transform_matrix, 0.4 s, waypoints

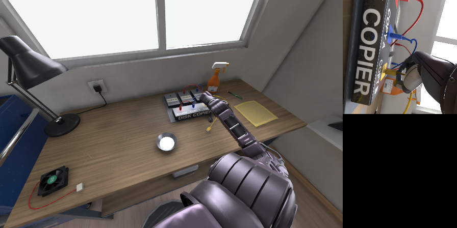R 413 -573 77, 29 -80 -52, 96 23 18, 0, tips 14 29 89, 17 41 91, 5 38 53, -9 36 47, -19 35 43. Base. Head -39 46. Camera 111 -51 524, 54 -43 -72, -62 -78 0
matrix: 0.027 0.957 0.288 0.413 0.549 0.226 -0.805 -0.573 -0.836 0.180 -0.519 0.077; gripper: 0.000; thumb: 0.014 0.029 0.089; index: 0.017 0.041 0.091; middle: 0.005 0.038 0.053; ring: -0.009 0.036 0.047; little: -0.019 0.035 0.043
base: 0.000 0.000 0.000
head: -0.674 0.801

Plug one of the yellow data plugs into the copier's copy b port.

matrix: 0.022 0.959 0.283 0.412 0.553 0.224 -0.803 -0.574 -0.833 0.174 -0.525 0.066; thumb: 0.015 0.039 0.085; index: 0.018 0.031 0.084; middle: 0.005 0.038 0.054; ring: -0.009 0.036 0.048; little: -0.018 0.035 0.043
